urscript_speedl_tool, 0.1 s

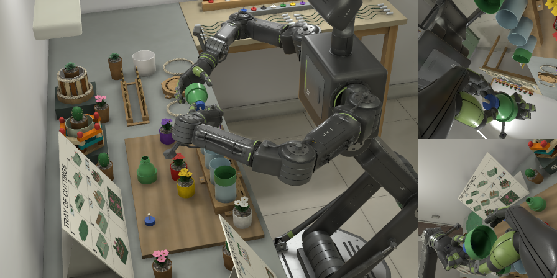R -79 979 1590, 19 0 -98, -89 43 -17, 80, tips 15 -2 125, 24 93 126, 7 94 125, -10 40 66, -22 39 59. L -62 984 1498, -22 -1 98, -78 -60 -18, 24, tips 15 -27 124, 24 -64 125, 7 -66 125, -10 -43 56, -22 -42 51. Base. Camera 1301, -2 59 81, 100 4 0

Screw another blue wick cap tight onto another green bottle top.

speedl(in_tool([0.002, 0.000, 0.016, 0.00, 0.00, 0.00]), a=5) # right
rq_move(60) # right
set_thumb([0.000, 0.000, 0.000]) # right
set_index([0.000, 0.000, 0.000]) # right
set_middle([0.000, -0.011, 0.000]) # right
set_ring([0.000, 0.000, 0.000]) # right
set_little([0.000, 0.000, 0.000]) # right
speedl(in_tool([0.005, 0.003, -0.005, 0.00, 0.00, 0.00]), a=5) # left
rq_move(234) # left
set_thumb([0.000, 0.000, 0.000]) # left
set_index([0.000, 0.000, 0.000]) # left
set_middle([0.000, 0.000, 0.000]) # left
set_ring([0.000, 0.000, 0.000]) # left
set_little([0.000, 0.000, 0.000]) # left
set_base([0.000, 0.000, 0.00])
